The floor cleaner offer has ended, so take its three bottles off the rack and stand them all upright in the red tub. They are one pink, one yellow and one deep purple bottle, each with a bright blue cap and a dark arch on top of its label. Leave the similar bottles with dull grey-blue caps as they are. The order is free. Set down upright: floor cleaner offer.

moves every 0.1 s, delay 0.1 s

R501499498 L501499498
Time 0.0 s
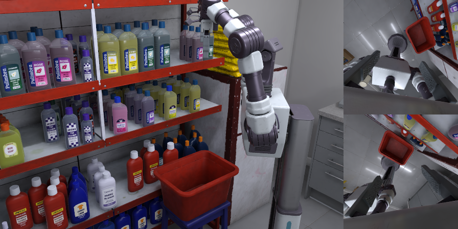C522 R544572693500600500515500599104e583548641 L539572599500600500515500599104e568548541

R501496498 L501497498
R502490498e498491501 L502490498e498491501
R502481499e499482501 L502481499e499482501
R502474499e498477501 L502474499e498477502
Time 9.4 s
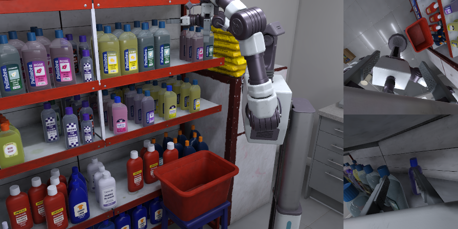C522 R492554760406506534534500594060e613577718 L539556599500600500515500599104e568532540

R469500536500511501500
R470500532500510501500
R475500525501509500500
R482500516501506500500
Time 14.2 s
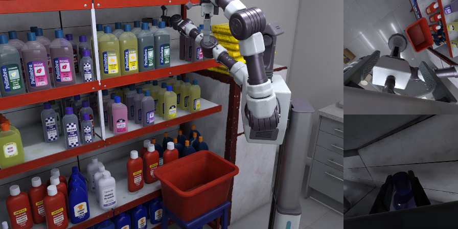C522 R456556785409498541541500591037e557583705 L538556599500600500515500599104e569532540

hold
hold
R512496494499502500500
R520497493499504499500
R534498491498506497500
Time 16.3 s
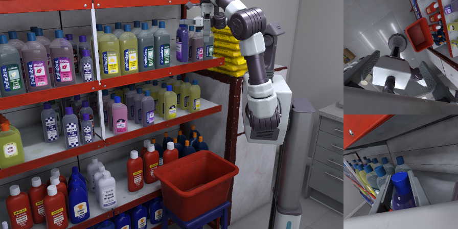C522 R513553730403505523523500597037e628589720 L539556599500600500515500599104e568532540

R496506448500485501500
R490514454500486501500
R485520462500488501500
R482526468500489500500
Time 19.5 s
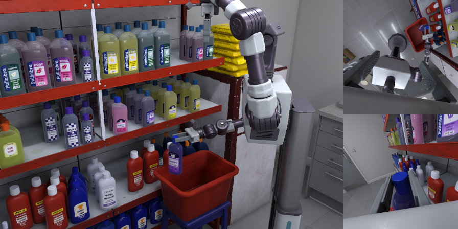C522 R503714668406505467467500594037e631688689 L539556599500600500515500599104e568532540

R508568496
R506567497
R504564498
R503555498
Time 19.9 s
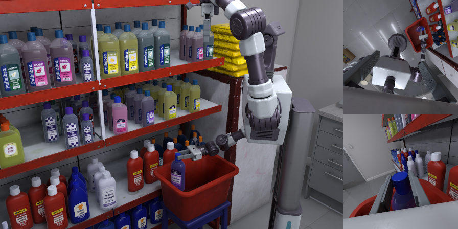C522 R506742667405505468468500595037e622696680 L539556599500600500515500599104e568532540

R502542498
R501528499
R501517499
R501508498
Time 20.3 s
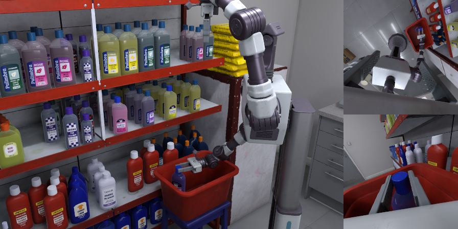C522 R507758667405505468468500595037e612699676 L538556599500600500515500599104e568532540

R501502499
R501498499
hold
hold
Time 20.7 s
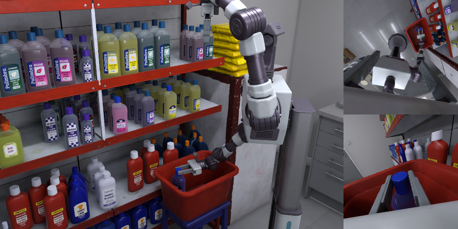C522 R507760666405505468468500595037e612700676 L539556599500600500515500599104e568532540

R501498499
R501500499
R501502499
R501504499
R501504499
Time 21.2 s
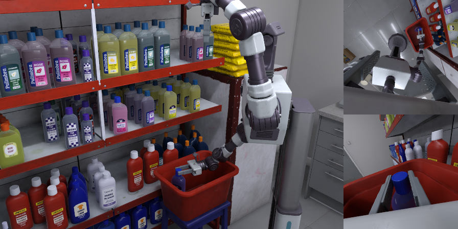C522 R507761667405505468468500595037e610700675 L539556599500600500515500599104e568532540

R500503498
R500503498
R501504499
R501504499
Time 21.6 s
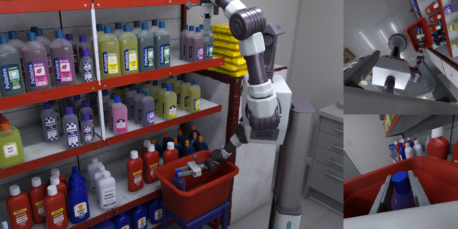C522 R507764666405505468468500595037e607700674 L539556599500600500515500599104e568532540

R501497499
hold
hold
hold
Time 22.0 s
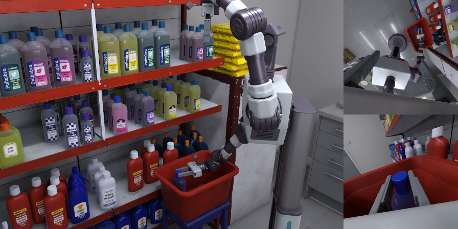C522 R507764666405505468468500595037e607700674 L539556599500600500515500599104e568532541

R502498499
hold
R502499498500500500523
hold
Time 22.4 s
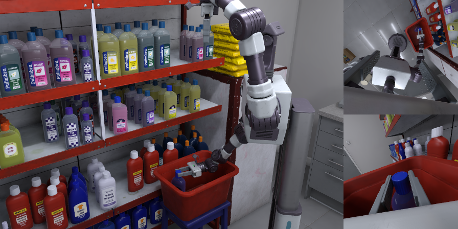C522 R507764666405505468468500595037e607700674 L539556599500600500515500599104e568532540

hold
R501500500
hold
hold
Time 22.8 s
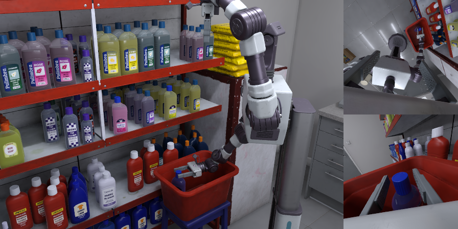C522 R507764666405505468468500595060e607700674 L539556599500600500515500599104e568532541

R501498499
R501491499
R501481499
R502467499
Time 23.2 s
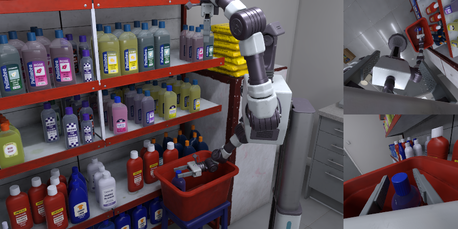C522 R506762666405505468468500595060e611700676 L539556599500600500515500599104e568532541

R501455499
R497447499500501499500
R490446498501501498500
R479449498500503495500
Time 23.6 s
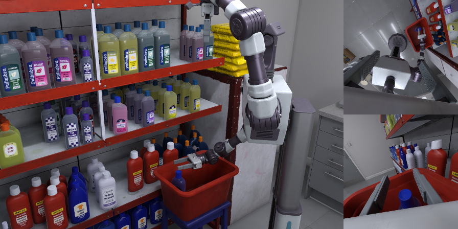C522 R506745667405507469469501595060e624695681 L539556599500600500515500599104e568532541

R469453500500506491500
R461459502499509488500
R458462504498511487500
R457466502496513486500
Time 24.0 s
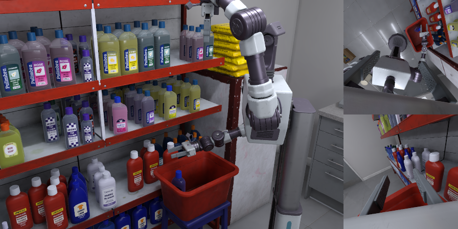C522 R493727667405519477478505597060e621695683 L539556599500600500515500599104e568532541

R456468499495514485500
R457468496495515485500
R459466495495515485500
R463462494496516486500
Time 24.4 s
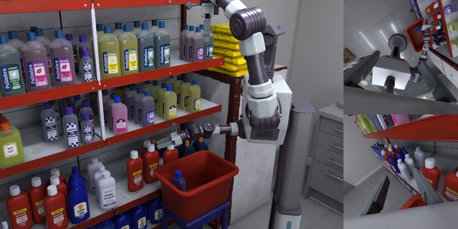C522 R475714667407537493498514599060e602698680 L539556599500600500515500599104e568532541

R467459495498516488500
R472455495500516490500
R475451496501516492500e437485489
R478450494502517493500e435471507
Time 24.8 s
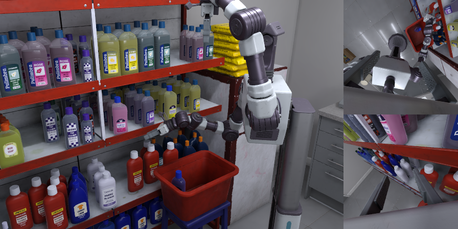C522 R460695665415551514525515596060e577695674 L539556599500600500515500599104e568532541

R479449493503518494500e432454521
R479450493504519496500e429439525
R479450492506520498500e431432514
R478449491509521501500e434429500
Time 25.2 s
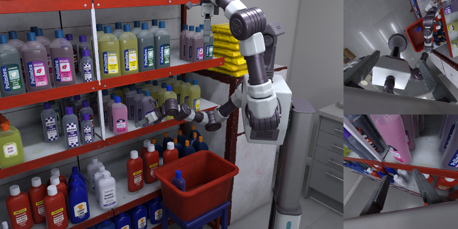C522 R453678663424555534546510588060e550674683 L539556599500600500515500599104e568532541

R476447490511521504500e439430486
R477450493512520507500
R479454497513518509500
R484464502511514508500
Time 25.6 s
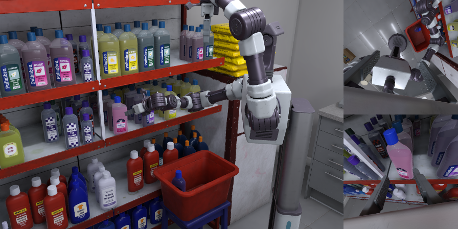C522 R443659661434543562569501572060e530647677 L539556599500600500515500599104e569532540

R490475504508509506500
R496487503504504503500
hold
hold
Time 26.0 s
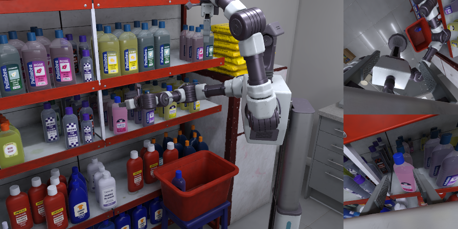C522 R439650662440532573577500564060e526640673 L539556598500600500515500599104e569532540

hold
hold
hold
hold
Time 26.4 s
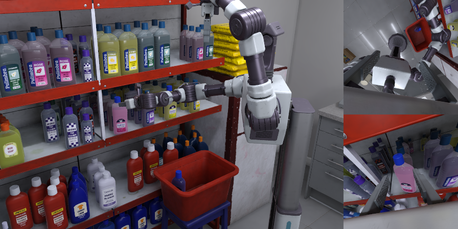C522 R439650662439532573577500564060e526640673 L539556599500600500515500599104e569532540

R501500500
hold
hold
R502499499
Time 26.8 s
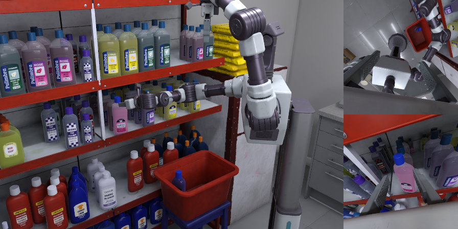C522 R439651662439532573577500564060e526640674 L539556599500600500515500599104e569532540

hold
hold
R496500505
R489502512500500501500
R483502520
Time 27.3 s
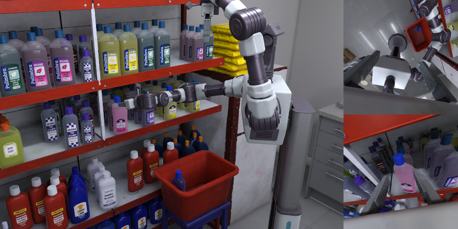C522 R437651664439532573577500564060e526640674 L539556598500600500515500599104e569532540

R479501525
R478500528
R478499527500500500500
R482498522
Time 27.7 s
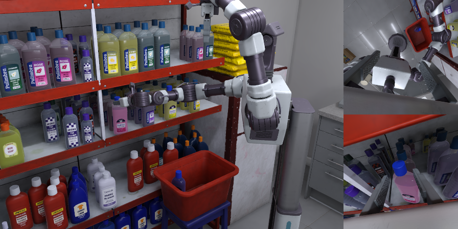C522 R428652675440532573577500563060e526639674 L539556599500600500515500599104e569532540

R486498517
R493498509
hold
hold
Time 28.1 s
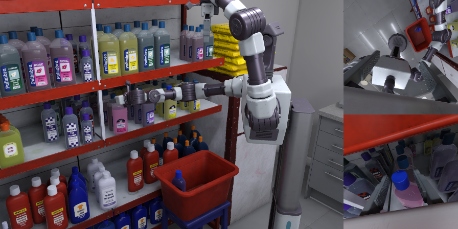C522 R423652680440532573577500564060e525639673 L539556599500600500515500599104e569532540

R502499499500500500460
R501499499500500500460
R501499499500500500460
R501498499501500500460
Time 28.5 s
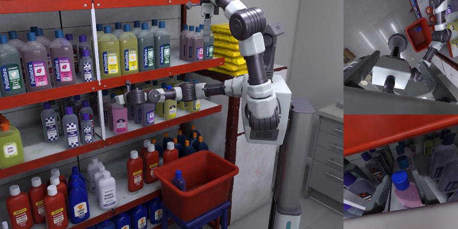C522 R423652680440532573577500564045e525639673 L539556599500600500515500599104e569532540

R502498499501500500460
R502499499500500501464
hold
R502499498500500500500
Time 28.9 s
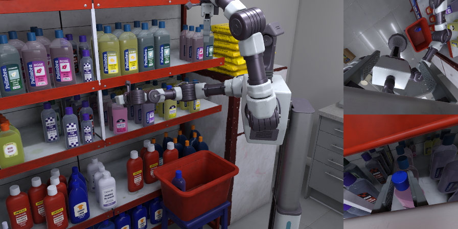C522 R423652680440531573577500564032e526639674 L539556599500600500515500599104e569532540

R501498498
R501492499
R501485499
R502479499
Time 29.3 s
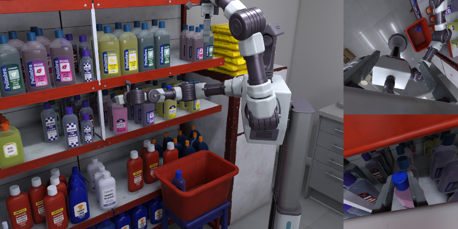C522 R423650680440532573577500564032e525638673 L538556599500600500515500599104e569532540

R503479498
R504485498
R503491498
hold
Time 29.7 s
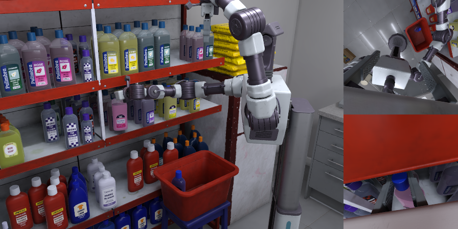C522 R424645680440532573577500564032e525636674 L539556599500600500515500599104e569532540

hold
hold
hold
hold
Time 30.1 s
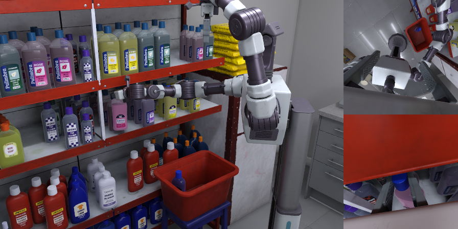C522 R423645680440532573577500564032e525636673 L538556599500600500515500599104e569532540

R504495498
hold
hold
hold
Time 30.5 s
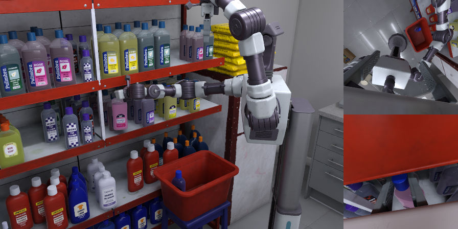C522 R424644680440531573577500563032e525636674 L539556599500600500515500599104e569532540

hold
hold
R507498493501497500500
R513498486501494500500
R518499481500491500500
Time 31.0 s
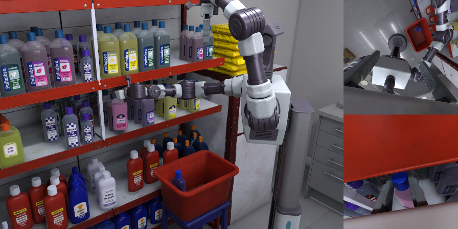C522 R425645678437531571575500567032e526637676 L538556599500600500515500599104e569532540

R520498479500490500500
R520498480500489500500
R518498482500489500500
R515499485501488500500
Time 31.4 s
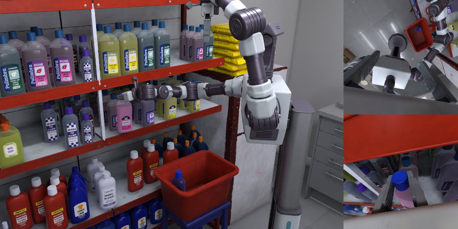C522 R432645670427532561564500577032e531642683 L539556599500600500515500599104e569532540

R513499487501488500500
R514502490501489500500
R516505491500490500500
R519509492500490501500
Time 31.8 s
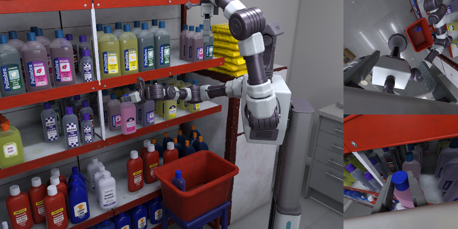C522 R437646666419532549552500586032e537648688 L538556599500600500515500599104e569532540

R521511492500489501500
R525516491501488500500
R529521491501487500500
R535527490500485500500
